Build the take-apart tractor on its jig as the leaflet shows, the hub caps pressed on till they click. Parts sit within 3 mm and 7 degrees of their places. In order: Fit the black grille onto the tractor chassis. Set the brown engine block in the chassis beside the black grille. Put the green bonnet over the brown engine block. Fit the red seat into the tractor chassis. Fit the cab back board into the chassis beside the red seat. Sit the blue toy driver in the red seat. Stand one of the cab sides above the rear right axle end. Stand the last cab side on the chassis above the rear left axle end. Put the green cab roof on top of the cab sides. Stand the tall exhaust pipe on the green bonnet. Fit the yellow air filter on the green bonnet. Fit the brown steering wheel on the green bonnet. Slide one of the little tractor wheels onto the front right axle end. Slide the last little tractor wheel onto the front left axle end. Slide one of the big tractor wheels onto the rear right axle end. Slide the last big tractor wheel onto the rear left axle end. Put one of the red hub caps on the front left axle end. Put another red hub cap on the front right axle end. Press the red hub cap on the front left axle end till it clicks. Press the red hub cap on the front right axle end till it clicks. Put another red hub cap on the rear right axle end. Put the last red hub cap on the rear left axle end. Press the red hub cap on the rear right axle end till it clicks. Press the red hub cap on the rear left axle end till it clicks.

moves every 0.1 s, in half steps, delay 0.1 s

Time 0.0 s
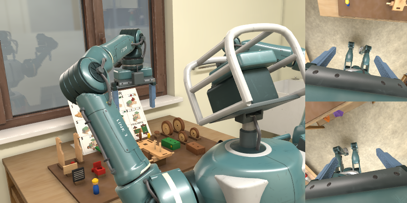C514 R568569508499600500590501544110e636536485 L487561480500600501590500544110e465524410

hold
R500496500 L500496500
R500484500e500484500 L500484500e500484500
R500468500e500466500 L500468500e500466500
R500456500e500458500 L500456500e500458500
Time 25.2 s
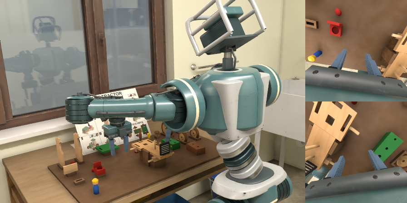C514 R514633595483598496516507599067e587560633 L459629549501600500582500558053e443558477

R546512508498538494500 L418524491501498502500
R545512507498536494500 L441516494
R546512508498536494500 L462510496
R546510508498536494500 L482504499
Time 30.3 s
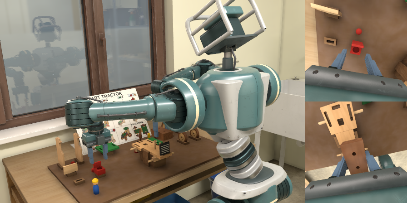C514 R504616569498600499583502556049e562553618 L440634547500600500581500558053e444560474

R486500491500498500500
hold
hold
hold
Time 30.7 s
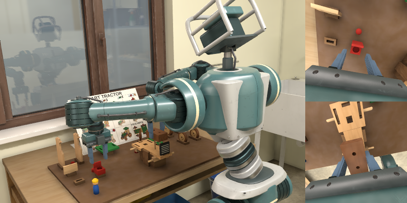C514 R500616566498600498582502557049e558553615 L440634547500600500581500558053e444560474

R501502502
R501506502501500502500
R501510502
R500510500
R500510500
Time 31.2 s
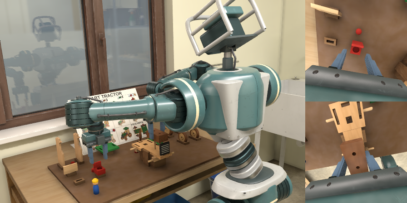C514 R501617567497600499582503557049e558554616 L440634547500600500581500558053e444560474

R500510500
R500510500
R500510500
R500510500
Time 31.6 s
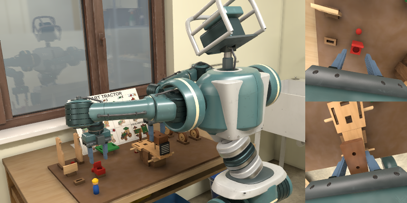C514 R501620567498600499582503557049e558555616 L440634547500600500581500558053e444560474

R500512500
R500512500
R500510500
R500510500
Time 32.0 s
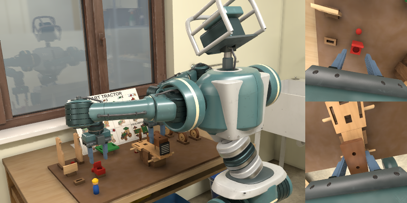C514 R501622567498600499582503557049e558557616 L440634547500600500581500558053e444560474

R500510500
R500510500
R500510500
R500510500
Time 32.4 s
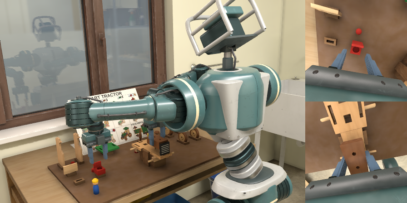C514 R501625567498600499582503557049e558558615 L440634547500600500581500558053e444560474

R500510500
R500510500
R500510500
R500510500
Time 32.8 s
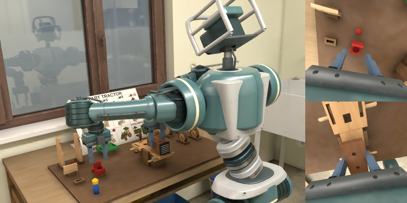C514 R501627567498600499582502557049e558559615 L440634547500600500581500558053e444560474

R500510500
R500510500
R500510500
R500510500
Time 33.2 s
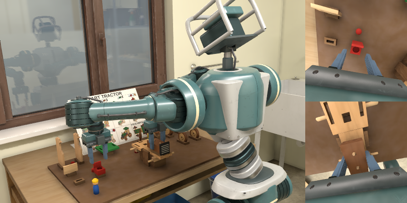C514 R501629567498600499582503557049e558561615 L440634547500600500581500558053e444560474

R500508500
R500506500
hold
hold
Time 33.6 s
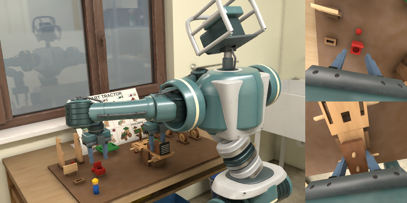C514 R500631567498600499582502557049e557562615 L440634547500600500581500558053e444560474

hold
R500502500501500502513
hold
hold
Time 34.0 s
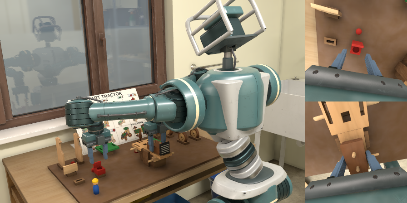C514 R501631567498600499582502557059e557562615 L440634547500600500581500558053e444560474

hold
R500488500e499486498
R500470500
R501454504
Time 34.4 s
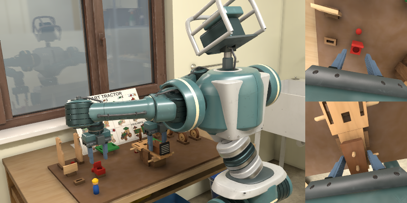C514 R501630567497600499582503557062e557561615 L440634547500600500581500558053e444560474

R500444513499500498500
R497456537499500498505
R495488574
R493510598
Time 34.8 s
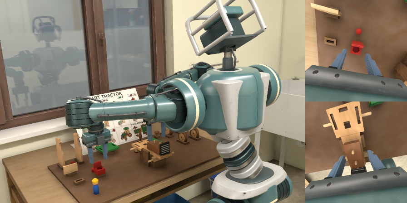C514 R500620573498600499582503557067e560556617 L440634546500600500581500558053e444560474

R493514605500498500500e536504528
R492514603
R492520600
R493534598
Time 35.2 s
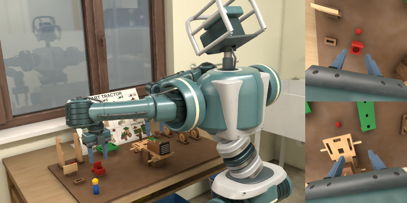C514 R498623595498600499581502558067e568557623 L440634547500600500581500558053e444560474

R492548593
R494552582500498500500
R496554568
R495546551
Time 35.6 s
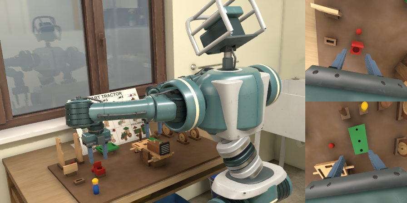C514 R497634615498600499581502559067e571564626 L440634547500600500581500558053e444560474

R497532532
R498518517
R499508506
hold
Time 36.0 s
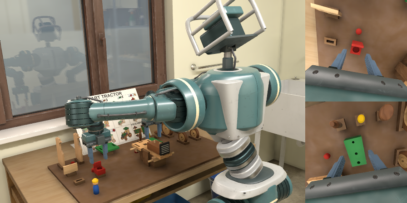C514 R497640622498600500581502559067e571569626 L440634547500600500581500558053e444560474

R500498500
hold
hold
R500512500e496498498
R500524500
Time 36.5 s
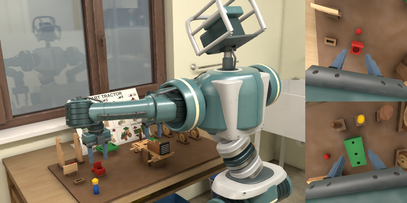C514 R497640622498600500581502559067e571569626 L440634547500600500581500558053e444560474

R500532500
R500534500500498500500
R500530500
R500522500
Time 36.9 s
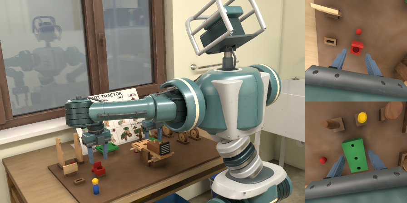C514 R497647622498600500581502559067e570571625 L440634547500600500581500558053e444560474

R500512500
hold
R500502500
R500500500500500500471
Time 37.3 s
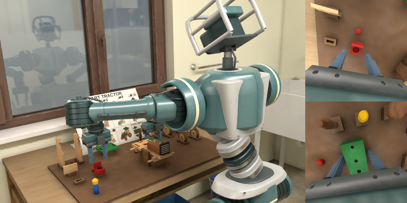C514 R497649622498600500580502559067e570573624 L440634547500600500581500558053e444560474

R500500500
hold
hold
hold
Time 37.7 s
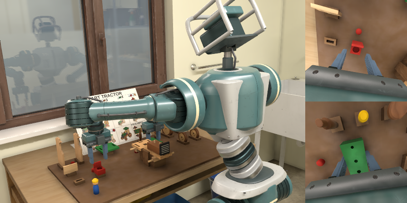C514 R497649622498600500580502559050e570573624 L440634547500600500581500558053e444560474

hold
R500496500
R502480499
R499458496
R500430487500502500500 L500500500
R502408479e503446508
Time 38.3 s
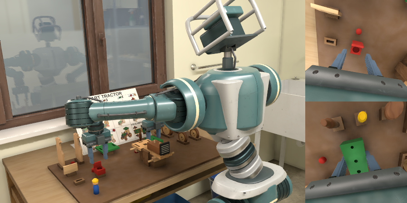C514 R497645621498600500580502559049e570571625 L440634547500600500581500558053e444560474

R504402465e504442505 Le501494504
R503408450e504448502
R506430431e496460495 Le499506498
R506448414500502500500e484466489
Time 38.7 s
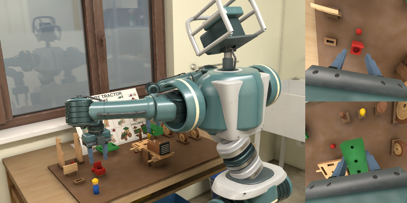C514 R497625614498600500581502559049e572560626 L440634547500600500581500558053e444558474

R508472400e479482486
R505482396e474488482
R507492395e468490477
R508494397e465490473
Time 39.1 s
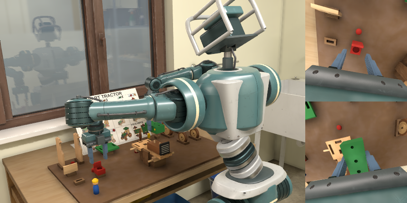C514 R499617593498600500581502558049e568554623 L440634547500600500581500558053e444559474

R507496405499502498500e468492474
R506498418
R505498439
R503498460
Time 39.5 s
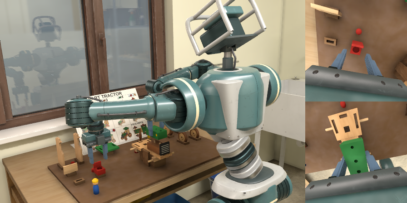C514 R500616572498600499582502557049e560553617 L440634547500600500581500558053e444559474

R500500483
hold
hold
hold
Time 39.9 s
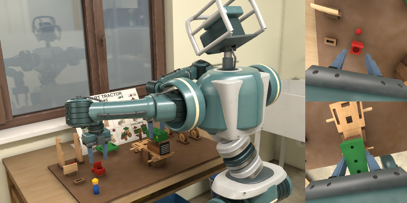C514 R500616566498600499582502557049e558553615 L440634547500600500581500558053e444559474

R501502502
R501506502500500503500
R500508500
R500508500
R500510500
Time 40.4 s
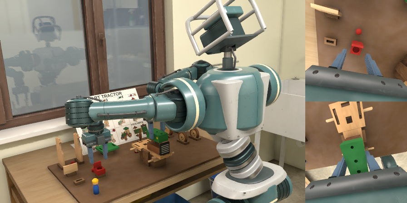C514 R501617567497600498582503557049e559553616 L440634547500600500581500558053e444559474

R500510500
R500510500
R500510500
R500508500
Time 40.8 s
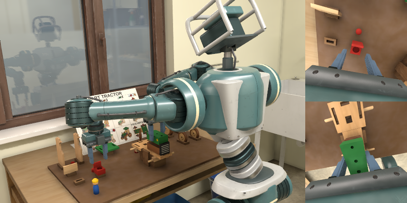C514 R501619567497600498582503557049e558555616 L440634547500600500581500558053e444559474

R500508500
R500510500
R500510500
R500508500
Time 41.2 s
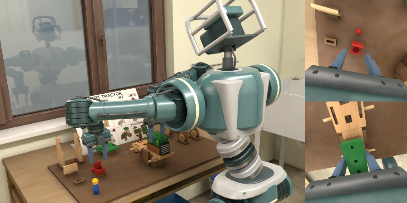C514 R501622567497600498582503557049e558556616 L440634547500600500581500558053e444559474

R500506500
R500504500
hold
hold
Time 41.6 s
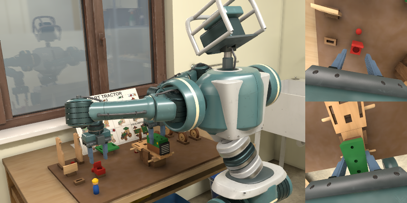C514 R501623567497600498582503557049e558557616 L440634547500600500581500558053e444559474

L500518500
L500534500
L500542500
L500542500
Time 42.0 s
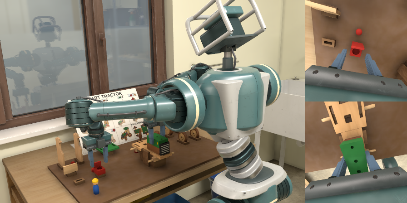C514 R501623567498600498582503557049e558557616 L440639547500600500581500558053e444560475

L500538500
L500530500
L500516500
L500506500
